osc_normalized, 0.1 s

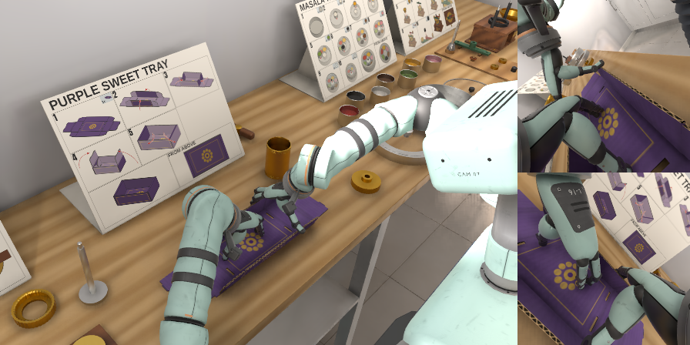R 502 -71 31, -15 0 -99, 99 -3 -15, 81, tips 13 -32 88, 18 107 91, 3 109 92. L 517 17 12, 12 -3 -99, 2 100 -2, 81, tips 13 11 102, 18 -89 104, 3 -89 105. Base. Camera 45 518 784, 51 -58 -64, -72 -69 4

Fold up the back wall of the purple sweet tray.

[0.027, 0.000, -0.015, 0.003, 0.047, -0.001, -1.00, 0.000, 0.000, 0.000, 0.000, 0.000, 0.000, 0.000, 0.000, 0.000, 0.000, 0.000, 0.000, 0.000, 0.000, 0.000, -0.81, 0.000, 0.000, 0.000, 0.000, 0.000, 0.000, 0.000, 0.000, 0.000, 0.000, 0.000, 0.000]
